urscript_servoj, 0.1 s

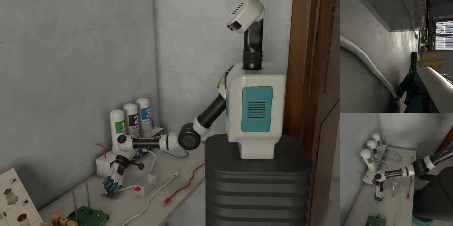R joints 33 7 55 60 -74 -140, 587 -137 821, 65 25 -72, -36 93 0, 2, tips 18 34 105, 18 60 107, 7 44 67, -10 41 59, -21 40 54. Torso joints 435. Base. Camera 149 1141 1646, 10 -94 -33, -99 -10 -4
servoj([0.5711, 0.1146, 0.9537, 1.0430, -1.2949, -2.4405])
rq_move(249)
set_thumb([0.018, 0.034, 0.105])
set_index([0.018, 0.060, 0.107])
set_middle([0.007, 0.044, 0.067])
set_ring([-0.010, 0.041, 0.059])
set_little([-0.021, 0.040, 0.054])
set_torso([0.435])
set_base([0.000, 0.000, 0.0000])

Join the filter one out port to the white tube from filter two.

servoj([0.5711, 0.1149, 0.9475, 1.0432, -1.2920, -2.4448])
rq_move(255)
set_thumb([0.019, 0.048, 0.098])
set_index([0.021, 0.045, 0.099])
set_middle([0.007, 0.044, 0.064])
set_ring([-0.010, 0.042, 0.057])
set_little([-0.021, 0.039, 0.053])
set_base([0.000, 0.000, 0.0002])
